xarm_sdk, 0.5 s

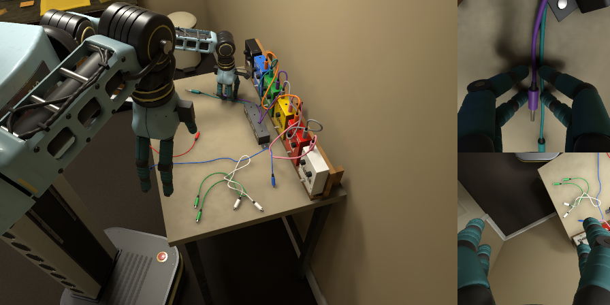R 410 -31 445, 0 0 -100, 0 100 0, 112, tips 19 -66 131, 19 66 131, -19 66 131, -19 -66 131. L 349 591 16, 3 -1 -100, -16 -99 0, 10, tips 18 13 131, 19 -13 131, -19 -15 131, -19 16 131. Base. Camera 604 -349 888, -17 60 -78, 97 23 -4
right.set_servo_cartesian([410.4, -31.2, 445.1, -179.9, -0.1, 180.0])
right.set_gripper_position(850)
right.move_thumb(18.6, -65.9, 131.2)
right.move_index(18.6, 65.7, 131.2)
right.move_middle(-18.6, 65.7, 131.2)
right.move_ring(-18.6, -65.7, 131.2)
left.set_servo_cartesian([348.7, 591.2, 16.4, 179.9, -1.7, -9.1])
left.set_gripper_position(77)
left.move_thumb(18.4, 12.9, 131.1)
left.move_index(18.6, -13.4, 131.0)
left.move_middle(-18.6, -14.8, 130.7)
left.move_ring(-18.6, 15.9, 130.6)
base.move(0.0, 0.0, 0.0)

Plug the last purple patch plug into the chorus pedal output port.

right.set_servo_cartesian([410.5, -30.7, 445.1, -179.9, -0.1, 180.0])
left.set_servo_cartesian([348.6, 592.1, 15.0, 180.0, -1.8, -9.0])
left.set_gripper_position(0)
left.move_thumb(18.3, 3.4, 131.0)
left.move_index(18.6, -4.5, 131.2)
left.move_middle(-18.6, -14.0, 130.9)
left.move_ring(-18.6, 15.4, 130.8)
base.move(0.0, -0.1, 0.0)
